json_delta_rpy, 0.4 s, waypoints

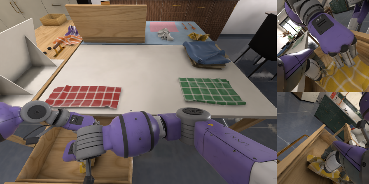R 256 208 763, 7 -7 -100, 0 100 -7, 1, tips 16 42 122, 21 57 125, 4 57 124, -13 53 121. L 349 210 764, 7 -3 -100, 0 100 -3, 1, tips 16 -42 122, 21 -57 125, 4 -58 125, -13 -54 122. Base. Head 0 50. Camera 179 0 1252, 64 0 -77, 0 -100 0

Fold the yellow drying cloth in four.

{"right": {"position": {"x": 0.1, "y": -27.7, "z": -23.8}, "rotation": {"roll": -2.7, "pitch": -0.8, "yaw": 0.1}, "grip": 0.00, "thumb": {"thumb_x": 0.7, "thumb_y": 11.3, "thumb_z": -4.3}, "index": {"index_x": -0.7, "index_y": -10.7, "index_z": -4.0}, "middle": {"middle_x": 0.2, "middle_y": -4.0, "middle_z": -1.7}, "ring": {"ring_x": 0.1, "ring_y": 0.0, "ring_z": 0.7}}, "left": {"position": {"x": 0.4, "y": -28.0, "z": -23.6}, "rotation": {"roll": -1.1, "pitch": -0.7, "yaw": 0.0}, "grip": 0.00, "thumb": {"thumb_x": 0.0, "thumb_y": -5.3, "thumb_z": -2.1}, "index": {"index_x": -0.6, "index_y": 5.3, "index_z": -1.8}, "middle": {"middle_x": 0.1, "middle_y": 2.4, "middle_z": -1.0}, "ring": {"ring_x": 0.0, "ring_y": 0.1, "ring_z": 0.0}}, "head": {"pan": 0.1, "tilt": -0.2}}
